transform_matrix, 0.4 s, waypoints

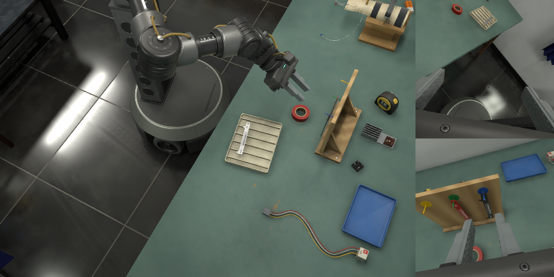R 630 -426 238, 76 -15 -63, -21 -98 -1, 30. L 362 155 325, 8 -83 -55, -87 -33 37, 110. Base. Camera 611 -1161 1223, -19 46 -87, 96 28 -6
right matrix: 0.614 -0.205 0.762 0.630 -0.135 -0.979 -0.155 -0.426 0.778 -0.007 -0.629 0.238; gripper: 0.030
left matrix: 0.487 -0.870 0.077 0.362 -0.448 -0.325 -0.833 0.155 0.749 0.371 -0.549 0.325; gripper: 0.110
base: 0.000 0.000 0.000

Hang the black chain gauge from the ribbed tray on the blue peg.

right matrix: 0.603 -0.204 0.772 0.628 -0.128 -0.979 -0.159 -0.425 0.788 -0.003 -0.616 0.252
left matrix: 0.488 -0.870 0.078 0.363 -0.449 -0.326 -0.832 0.155 0.749 0.371 -0.549 0.325
